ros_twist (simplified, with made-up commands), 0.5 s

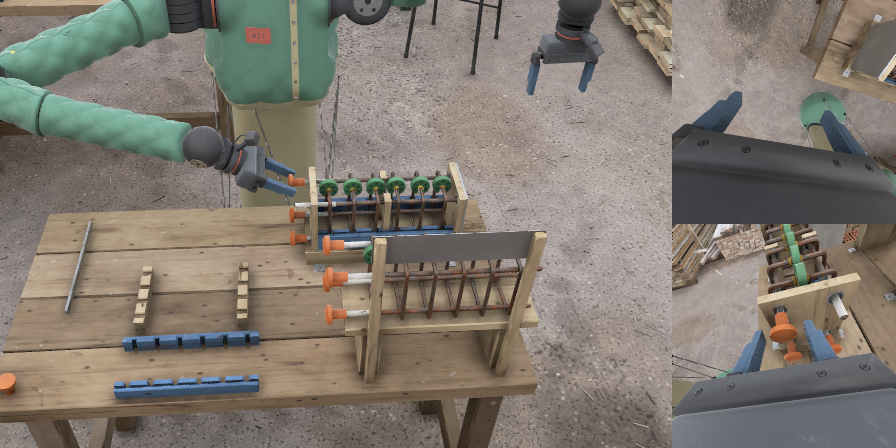R 612 0 156, 4 86 -50, 100 -5 0, 54. L 556 606 329, 0 0 -100, 0 -100 0, 110. Base. Camera 1837 -68 1154, -73 10 -68, 13 99 2

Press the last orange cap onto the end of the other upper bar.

right_twist: {linear: {x: 0.079, y: -0.167, z: -0.001}, angular: {x: -0.32, y: 0.02, z: 0.00}}
right_gripper: {position: 0.059}
left_twist: {linear: {x: -0.001, y: -0.001, z: 0.001}, angular: {x: 0.00, y: 0.00, z: 0.00}}
left_gripper: {position: 0.110}
cmd_vel: {linear: {x: 0.000, y: 0.000}, angular: {z: 0.000}}
